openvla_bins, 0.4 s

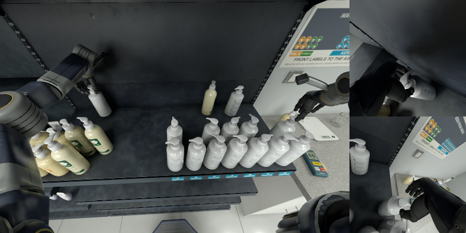R 500 -11 527, 0 69 72, 57 -60 57, 49, tips 15 15 124, 21 79 125, 4 79 125, -12 78 121, -28 80 109. L -436 -138 693, -1 68 74, 88 35 -31, 24, tips 16 -29 124, 24 -68 126, 4 -67 126, -13 -59 122, -28 -62 109. Base. Camera 594, 0 -69 -72

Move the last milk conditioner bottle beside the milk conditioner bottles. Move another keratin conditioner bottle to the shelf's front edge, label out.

127 128 128 128 128 128 129 128 128 128 128 128 128 128 128 128 128 128 128 128 128 128 131 127 129 127 128 126 25 128 129 129 128 128 128 127 127 128 128 128 128 128 128 128 128 128 128
